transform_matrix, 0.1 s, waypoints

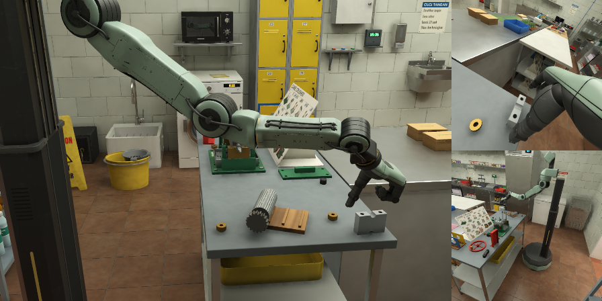R 815 -166 956, -3 25 -97, 100 7 -1, 81, tips 19 -12 147, 19 124 149, 8 52 90, -13 48 80. Base. Camera 298 -1122 1460, 10 94 -33, 99 -11 0
matrix: -0.069 0.997 -0.027 0.815 0.964 0.073 0.254 -0.166 0.256 -0.009 -0.967 0.956; gripper: 0.081; thumb: 0.019 -0.012 0.147; index: 0.019 0.124 0.149; middle: 0.008 0.052 0.090; ring: -0.013 0.048 0.080
base: 0.000 0.000 0.000

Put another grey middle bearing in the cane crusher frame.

matrix: -0.067 0.998 -0.018 0.818 0.967 0.069 0.247 -0.169 0.248 -0.001 -0.969 0.948; gripper: 0.082; middle: 0.008 0.052 0.089
